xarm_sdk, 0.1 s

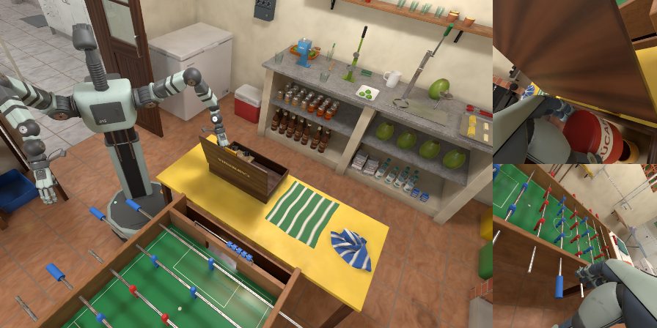R 520 -247 318, 0 0 -100, 100 0 0, 81, tips 13 -10 103, 18 89 104, 3 90 105, -11 90 102. L 329 555 168, 0 0 -100, -99 -14 0, 51, tips 13 -9 105, 20 -73 105, 5 -72 105, -9 -36 47. Base. Camera 1456 173 1281, -63 31 -71, 37 93 8
right.set_servo_cartesian([520.2, -246.5, 317.6, -179.9, 0.1, 90.0])
right.set_gripper_position(850)
right.move_thumb(12.5, -10.3, 103.3)
right.move_index(17.7, 89.0, 104.3)
right.move_middle(3.3, 89.6, 105.3)
right.move_ring(-10.5, 89.9, 102.2)
left.set_servo_cartesian([328.8, 554.5, 167.7, -179.8, 0.0, -81.7])
left.set_gripper_position(542)
left.move_thumb(12.9, -8.6, 104.8)
left.move_index(20.5, -73.0, 105.5)
left.move_middle(5.1, -72.0, 105.3)
left.move_ring(-9.0, -35.8, 46.6)
base.move(0.0, 0.0, 0.0)

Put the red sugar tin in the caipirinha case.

right.set_servo_cartesian([519.0, -246.6, 318.3, -179.9, 0.0, 90.0])
left.set_servo_cartesian([367.6, 584.1, 159.0, -179.9, 0.1, -74.7])
left.set_gripper_position(389)
left.move_thumb(14.8, -37.3, 98.5)
left.move_index(19.2, -57.6, 104.3)
left.move_middle(5.1, -57.1, 102.3)
left.move_ring(-9.0, -35.9, 46.5)
base.move(0.0, 0.1, 0.0)
